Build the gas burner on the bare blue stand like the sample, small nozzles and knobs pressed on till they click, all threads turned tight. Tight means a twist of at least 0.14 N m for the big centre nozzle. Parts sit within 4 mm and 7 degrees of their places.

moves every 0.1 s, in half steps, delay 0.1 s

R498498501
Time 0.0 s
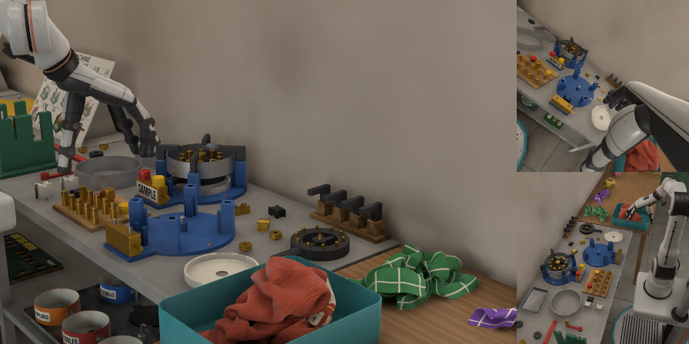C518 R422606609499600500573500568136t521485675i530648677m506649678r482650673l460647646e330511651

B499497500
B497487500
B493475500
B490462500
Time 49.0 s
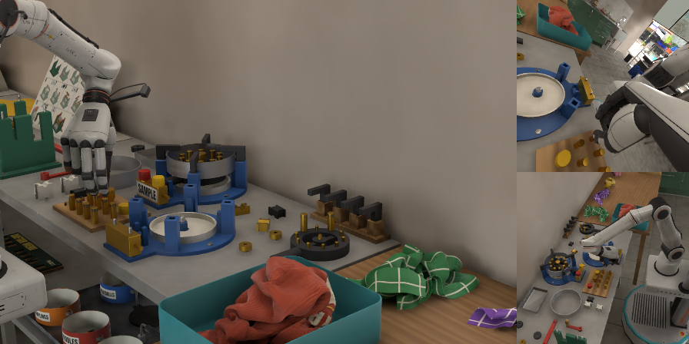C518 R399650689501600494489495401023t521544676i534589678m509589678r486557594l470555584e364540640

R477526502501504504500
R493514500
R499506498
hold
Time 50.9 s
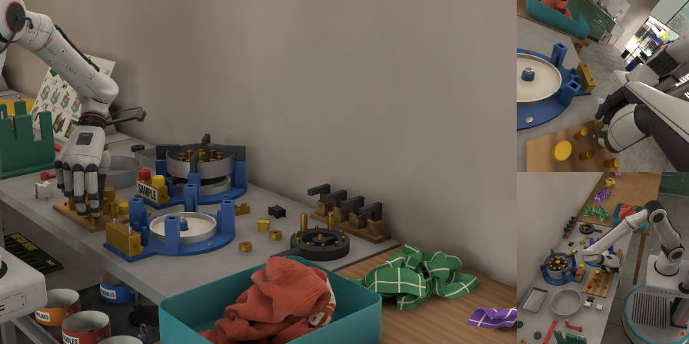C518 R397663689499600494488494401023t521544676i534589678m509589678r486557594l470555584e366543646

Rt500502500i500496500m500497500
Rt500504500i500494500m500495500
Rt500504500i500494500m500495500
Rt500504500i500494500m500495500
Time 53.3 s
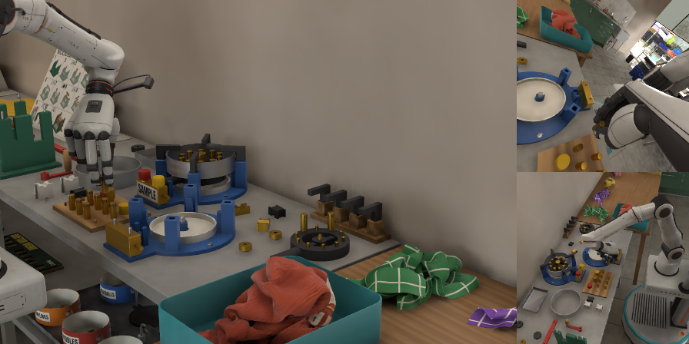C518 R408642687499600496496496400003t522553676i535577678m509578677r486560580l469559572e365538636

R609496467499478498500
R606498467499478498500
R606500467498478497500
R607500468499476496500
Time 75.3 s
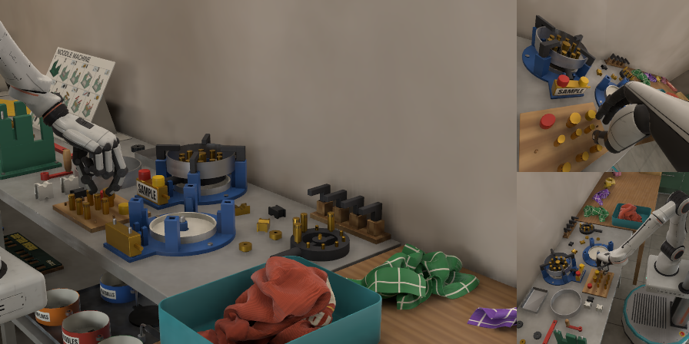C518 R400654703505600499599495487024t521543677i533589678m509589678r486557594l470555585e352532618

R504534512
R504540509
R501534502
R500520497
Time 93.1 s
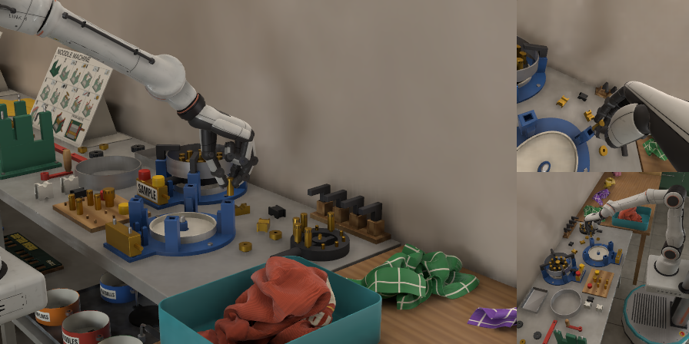C518 R483640673504600502591496542004t521553676i534579678m509579678r486561580l469559573e369533612

R586502476502484496500
R590504476503484498500
R598506473502482499500
R604506471500480497500
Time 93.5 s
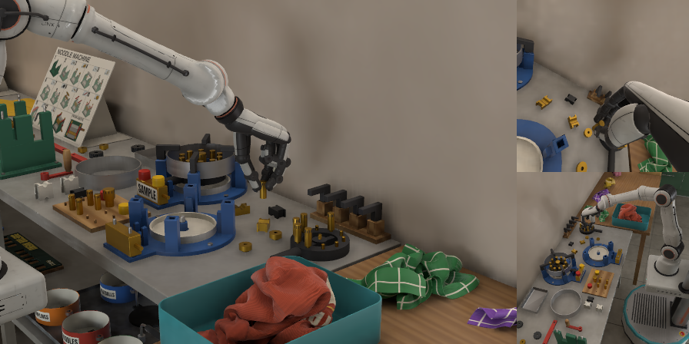C518 R503641668503600503584495554004t521553676i534579678m509579678r486561580l469559573e385538614

R604506471500480497500
R603508472503480498500
R601510473503480498500
R598510475503482498500
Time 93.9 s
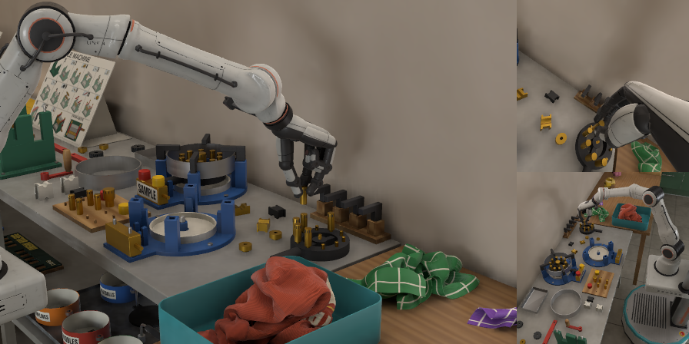C518 R526643662503600504575495566004t521553676i534579678m509579678r486561580l469559573e405550614

R592510477502482499500
R568514482500486497500
R536522489
R512518496
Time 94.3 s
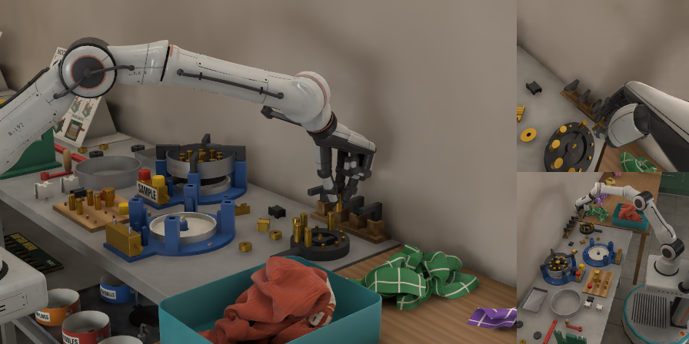C518 R541647658503600505567495574004t521553676i534579678m509579678r486561580l469559573e420565612

R503510500502500499500
R498504501
hold
hold
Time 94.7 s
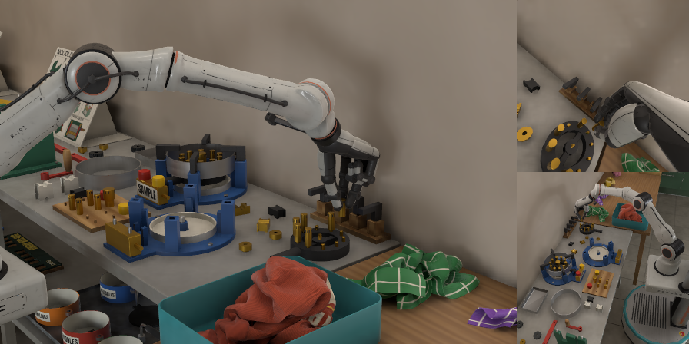C518 R541648658503600505567494574004t521553676i534579678m509579678r486561580l469559573e420566612

hold
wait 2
R495498503
hold
hold
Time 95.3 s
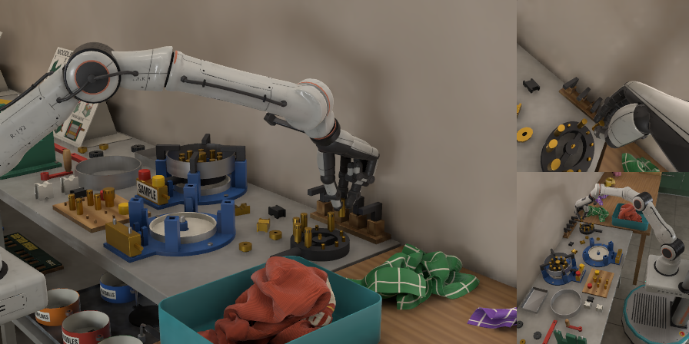C518 R541649659503600505567494574004t521553676i534579678m509579678r486561580l469559573e420565612

R497496500
hold
R497500500
R497518500
R497534500
R497542500
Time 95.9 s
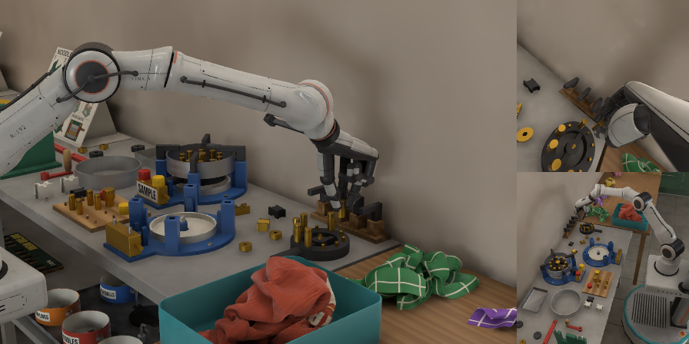C518 R541651659503600505567494574004t521553676i534579678m509579678r486561580l469559573e421566613

R497540500502500499500
R496536498
R496528498
R494518499
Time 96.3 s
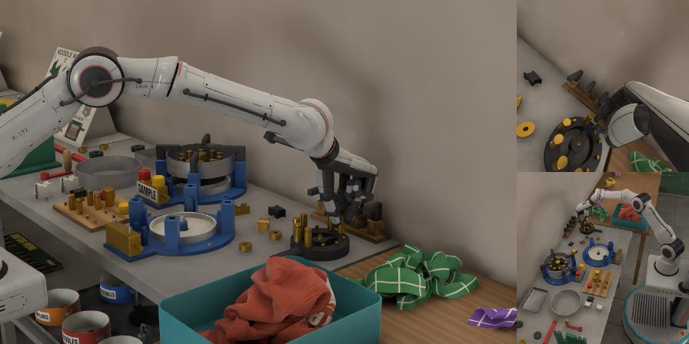C518 R541659659503600506567493574003t521554676i534579678m509578677r486561580l469559573e422567612

hold
R496506501
R496500501
R498500501
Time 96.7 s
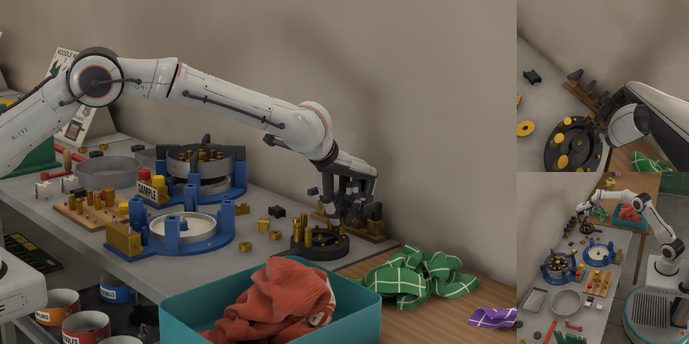C518 R541659659504600506567493574003t521554676i534579678m509578677r486561580l469559573e422568612

hold
R496500501
hold
Rt502511496i498492497m500494497
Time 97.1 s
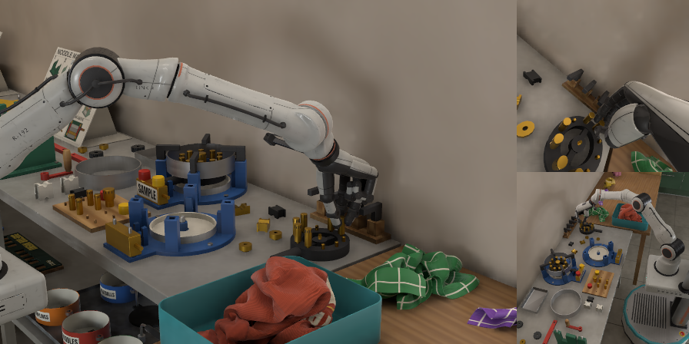C518 R541659659503600506567493574003t521554676i534579678m509578677r486561580l469559573e422568613

Rt501504499i499497499m500498499
Rt500499500i500501500m500501500
Rt500499500i500502500m500502500
Rt500499500i500502500m500502500
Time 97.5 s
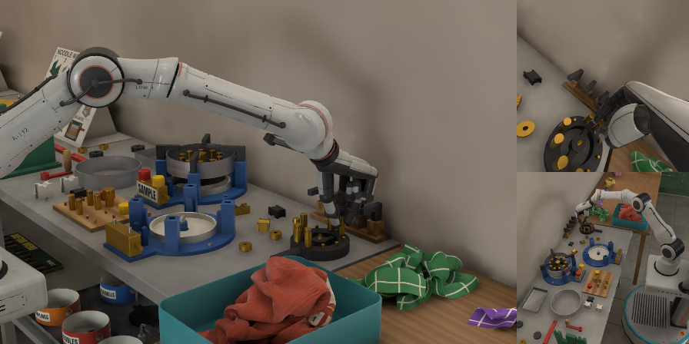C518 R541659659503600506567493574006t521552676i535580678m509579677r486561580l469559573e422568613

Rt500498500i500502500m500503500
Rt500495500i500506500m500506500r500499502l500499502
Rt500494500i499506500m500507501r500496504l501498505
Rt500497500i499504500r500498508l500498504
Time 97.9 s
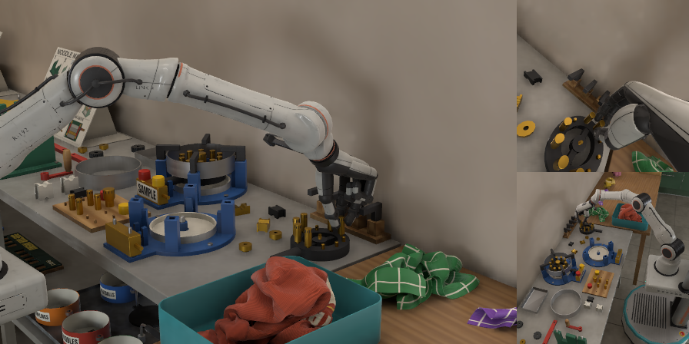C518 R541660659503600506567494574015t521548676i535585678m509585677r486560581l469558574e422568613

Rm500501500r500499506l501498507
R499492498r500500504
R497472500r500500503l501499506
R494450502t500498500i500502500m500502500r500500503l500500503
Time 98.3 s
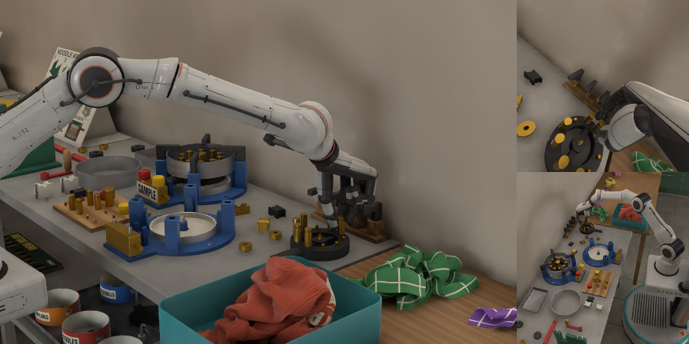C518 R541659659503600506567494574020t521546676i534587678m509587678r486558589l470556582e421567612

R470438509500506500500r500500503l500500502
R440446515500512500500r500500503
R412464525500514500500
R399486530498518501500
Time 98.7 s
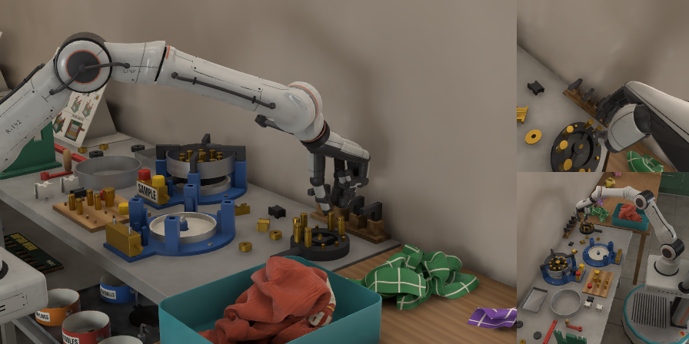C518 R532647661504600507572493569023t521544676i534589678m509589678r486558593l469556584e409554613

R394498530498520501500
R393498532498520501500
R394498530498518501500
R394498530497518502500
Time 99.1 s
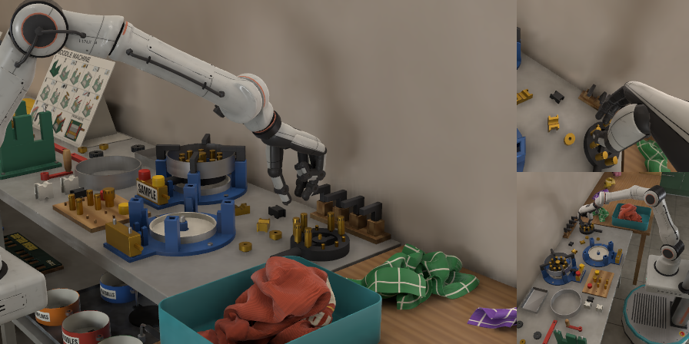C518 R510647667505600506581493558023t521544676i534589678m509589678r486558593l469556584e390540614

R402498527498518504500
R412498525500516503500
R420498522500514503500
R426498520498512501500
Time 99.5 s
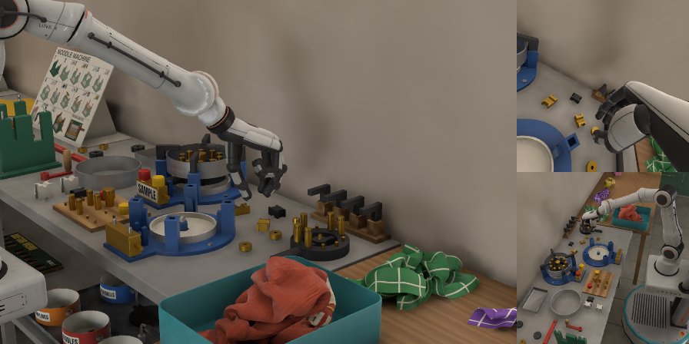C518 R489646673506600505588493546023t521544676i534589678m509589678r486558593l469556584e374534613

R431498519498512501500
R431500519498512504500
R429500521498514504500
R429498521500514503500
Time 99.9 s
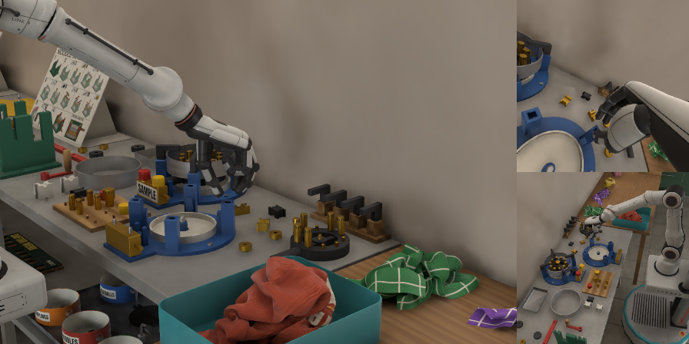C518 R474646677505600503592494538023t521544676i534589678m509589678r486558593l469556584e364532611

R420498525500516500500
R407500528498518501500
R399498530500520503500
R396498529500520503500
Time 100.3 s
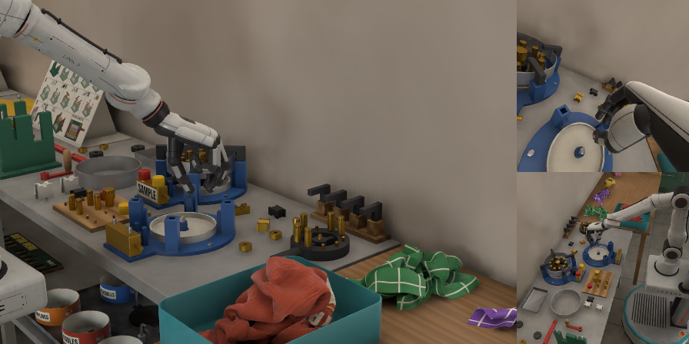C518 R455646683506600502596493526024t521544676i534589678m509589678r486558593l469556584e354530607

R396500529500520503500
R393502532500520503500
R394500530499520506500
R394502530499520506500
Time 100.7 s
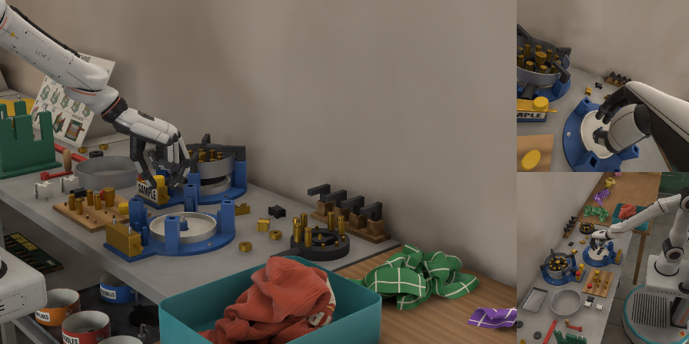C518 R436645688508600502599492513024t521544676i534589678m509589678r486558593l469556584e351530603

R395504532499518506500
R393508532499520506500
R393510532499520506500
R394516530497520507500
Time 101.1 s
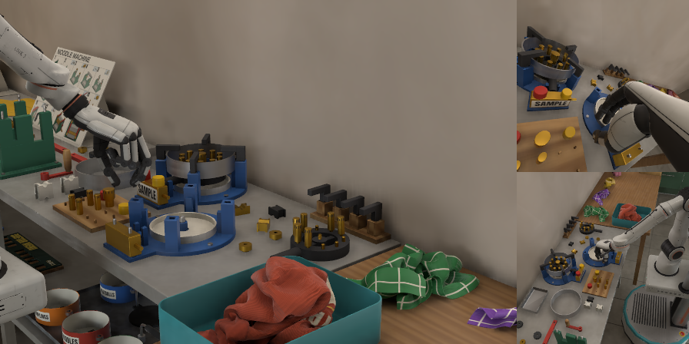C518 R413646695508600501600492497024t521544676i534589678m509589678r486558593l469556584e351530605

R396518529497518507500
R397520528499518506500
R416522523499516506500
R450526513499510506500
